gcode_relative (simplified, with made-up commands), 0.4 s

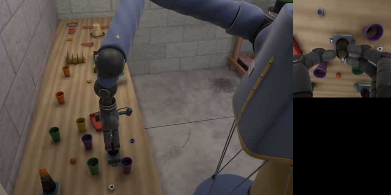R 661 167 842, 0 0 -100, -34 94 0, 21, tips 0 -24 158, 15 20 160, -15 20 160. Camera 432 787 1556, 12 -79 -60, -99 -15 1

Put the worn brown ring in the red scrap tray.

G91 G1 X-0.2 Y0.4 Z6.1 A0.0 B0.0 C0.0 S6.9
